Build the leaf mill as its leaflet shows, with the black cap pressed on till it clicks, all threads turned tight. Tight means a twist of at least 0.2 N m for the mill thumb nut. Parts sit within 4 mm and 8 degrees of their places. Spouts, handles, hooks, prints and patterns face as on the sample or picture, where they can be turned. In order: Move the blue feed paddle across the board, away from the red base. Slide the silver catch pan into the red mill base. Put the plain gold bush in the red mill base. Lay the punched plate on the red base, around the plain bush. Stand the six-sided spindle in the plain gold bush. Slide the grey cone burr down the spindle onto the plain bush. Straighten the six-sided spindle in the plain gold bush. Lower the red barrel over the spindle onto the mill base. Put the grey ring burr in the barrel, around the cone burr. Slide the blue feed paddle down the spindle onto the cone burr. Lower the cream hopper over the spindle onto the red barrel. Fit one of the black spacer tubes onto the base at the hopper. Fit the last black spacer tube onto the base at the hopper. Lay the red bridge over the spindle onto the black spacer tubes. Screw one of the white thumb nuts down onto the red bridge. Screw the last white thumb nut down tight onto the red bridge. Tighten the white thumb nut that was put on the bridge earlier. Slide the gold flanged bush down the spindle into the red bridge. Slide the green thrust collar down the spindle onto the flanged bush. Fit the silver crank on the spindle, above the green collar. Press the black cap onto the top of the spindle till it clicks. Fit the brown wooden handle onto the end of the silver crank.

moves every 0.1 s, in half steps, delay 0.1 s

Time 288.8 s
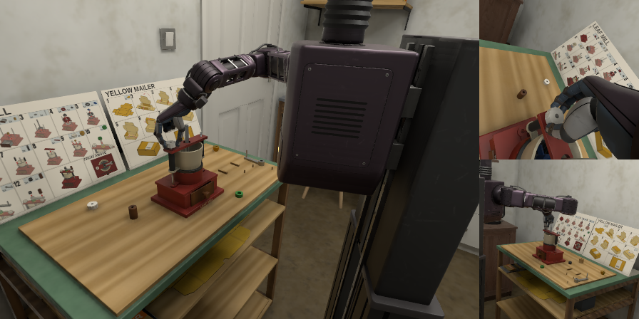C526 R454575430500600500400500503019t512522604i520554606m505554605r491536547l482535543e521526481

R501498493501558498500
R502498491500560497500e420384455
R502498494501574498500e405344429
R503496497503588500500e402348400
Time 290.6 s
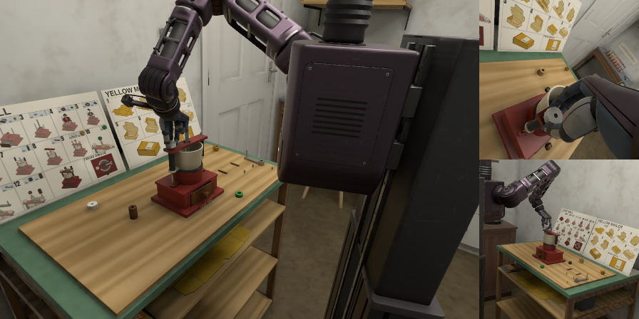C526 R454575430500600500513501599022t514521605i521556606m505554606r491536547l482535543e483482439

Rt499496500i499507499m500508499r500498503l501498502
Ri499504500m500505500r500498505l500498504
Rm500501500l500499503
R501500498500482500500t499501500i500499500l500500502
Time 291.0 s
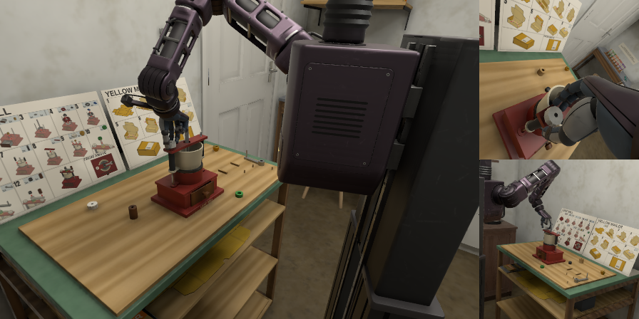C526 R454575429500600499512501599035t514516605i520563605m505563605r491534550l482533545e483482439

R500500497502440501500m500499500r500500502l501500501e517496523
R500498497502400501500l501500501e535500551
R503498497500382500500r500500502l500500501e551514581
R503498497500378500500r500500502l500500501e569532604
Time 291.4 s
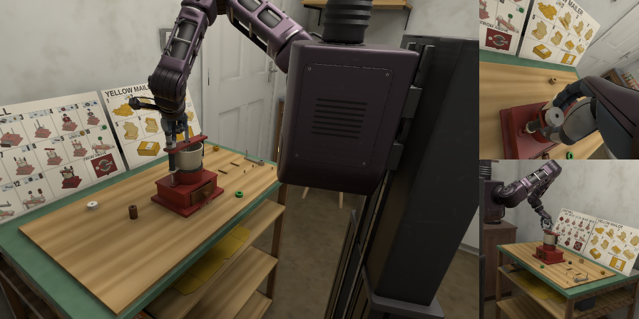C526 R454575429500600500477500597033t513516605i520562605m505562605r492534553l482533547e486482443

R501498498500380500500l500500501e585548616
R500498497502380501500l500500501e602562617
R500500497500380503500r500500501l500500501e614572606
R500500497499384502500l501500501e610566581
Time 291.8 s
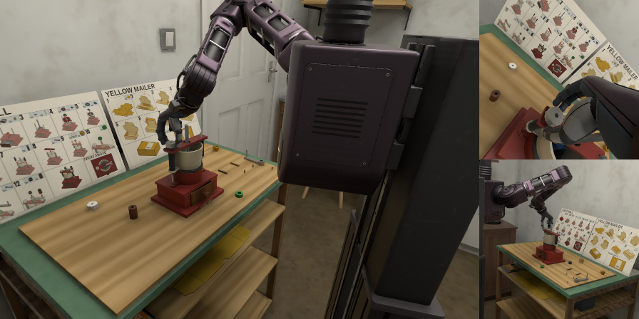C526 R454575429501600500412501548033t513516605i520562605m505562605r492534555l482533549e502490465

R501500498500396500500l501500501
R500498497500408500500
R500498497500416500500
R498498499499424502500
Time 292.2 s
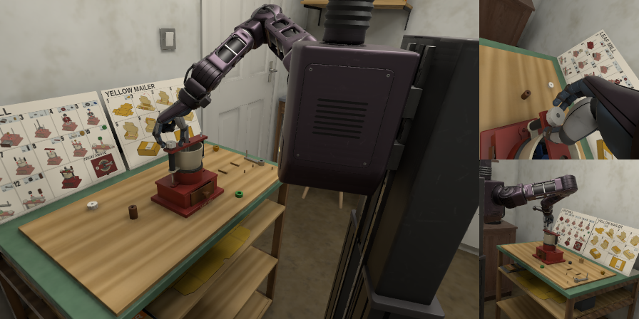C526 R455575429501600501403501477033t513516605i520562605m505562605r492534556l482533550e519499477

R497500500500430503500e508526509
R498500499500432503500e505540512
R500500497500424500500e495556512
R501500496500414500500
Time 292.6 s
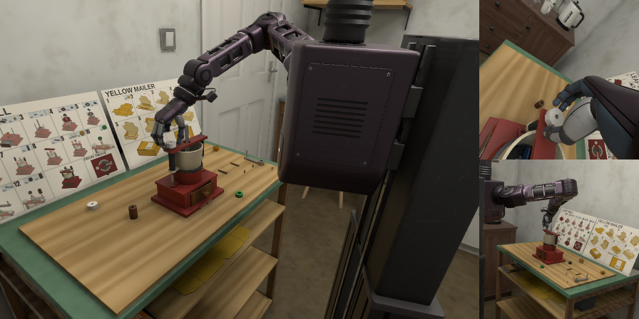C526 R454575429500600500425500434033t513516605i520562605m505562605r492534556l482533550e521504479

R501500496500402500500
R501498496500390500500
R501498496500382500500e424512472
R501498496500380500500
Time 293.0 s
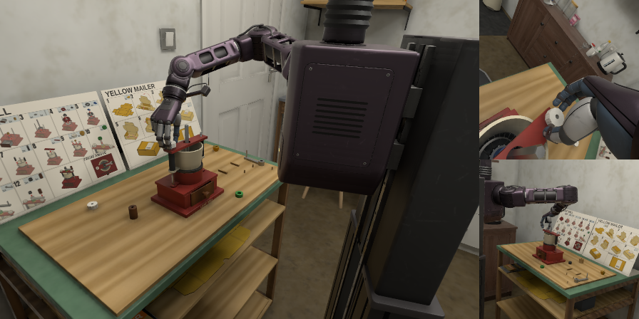C526 R454575429500600501480501402033t513516605i520562605m505562605r492534556l482533550e514512478

R501500496500396500500
R503500497500438500500
hold
hold
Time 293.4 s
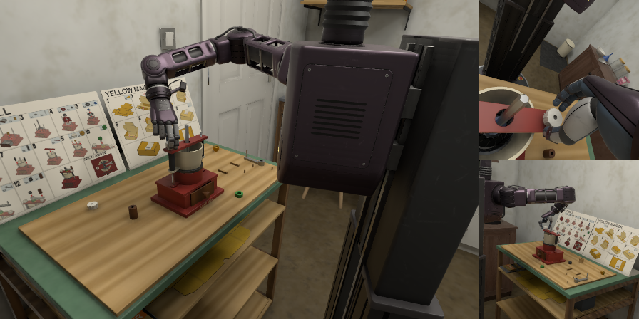C526 R454575429500600500545500411033t513516605i520562605m505562605r492534556l482533550e500514472

R501498498500500500500
hold
hold
Rt500504500i500496500m500496500
